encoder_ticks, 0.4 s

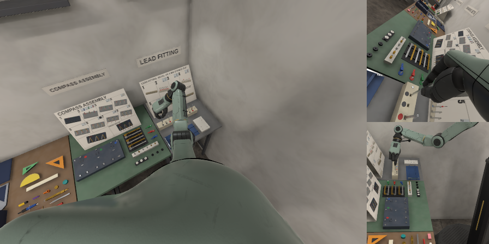R joints -18 38 60 41 -103 -99, 596 309 930, 3 9 -100, -55 83 6, 0, tips 20 47 148, 23 65 150, 8 54 76, -13 51 68. Torso joints 721. Base. Head 14 56. Camera 99 18 1689, 54 14 -83, 25 -97 0
1840,2483,2733,2518,878,925,0,20,47,148,23,65,150,8,54,76,-13,51,68,721,0,0,2048,2211,2687

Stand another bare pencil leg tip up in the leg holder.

1851,2357,2953,2493,994,1207,0,22,56,145,24,57,147,8,54,76,-14,52,67,721,0,0,2048,2211,2687
